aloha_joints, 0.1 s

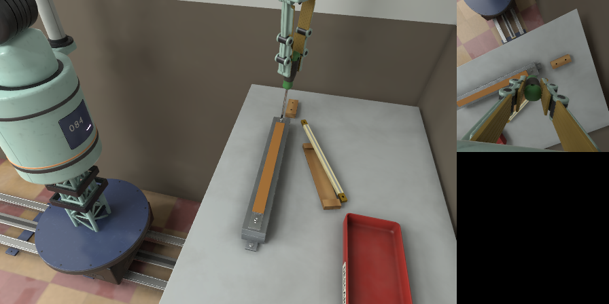R joints -8 31 103 0 46 40, 770 101 224, 0 0 -100, 54 84 0, 32. Torso joints 147. Camera 815 -641 600, -20 70 -68, 96 27 -1
[-0.135, 0.547, 1.791, 0.000, 0.800, 0.702, 0.18, 0.147]

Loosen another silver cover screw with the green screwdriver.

[-0.133, 0.547, 1.790, -0.002, 0.802, 1.071, 0.00, 0.147]
